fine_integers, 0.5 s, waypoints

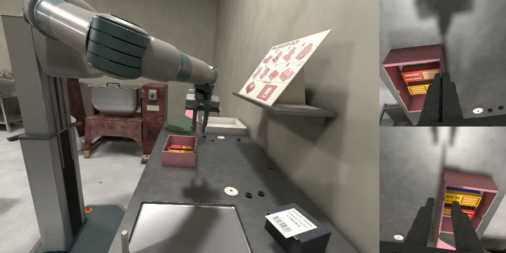R 596 -182 225, 5 42 -91, -99 15 2, 30. L 645 167 204, -6 -41 -91, 99 -12 -2, 2. Base. Camera 452 -927 461, 13 95 -28, 99 -12 6
59602,-18181,22518,-18169,21194,4263,3000,64466,16681,20430,21126,18785,-4798,188,0,0,0

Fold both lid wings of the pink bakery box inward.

59523,-17164,20318,-18061,21247,4219,3000,64542,16627,20428,21081,18837,-4829,0,-36,6,2
